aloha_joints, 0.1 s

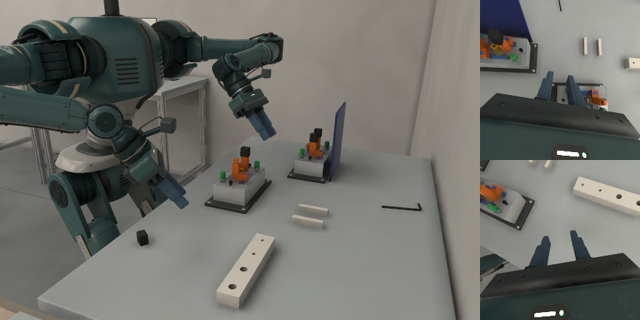R joints 98 79 -115 128 -106 39 10, 421 -235 97, 44 42 -80, 69 -72 0, 40. L joints 91 38 -97 129 -133 86 92, 451 104 147, 63 -2 -78, -4 -100 -1, 26. Torso joints 413. Base. Camera 868 -778 438, -46 81 -35, 87 50 1
[1.581, 0.672, -1.689, 2.254, -2.316, 1.493, 1.606, 0.24, 1.714, 1.379, -2.008, 2.234, -1.842, 0.679, 0.168, 0.36, 0.413, 0.000, 0.000, 0.000]

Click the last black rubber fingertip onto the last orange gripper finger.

[1.573, 0.778, -1.698, 2.252, -2.344, 1.386, 1.492, 0.24, 1.709, 1.541, -2.013, 2.228, -1.599, 0.714, -0.255, 0.36, 0.413, 0.000, 0.000, 0.000]
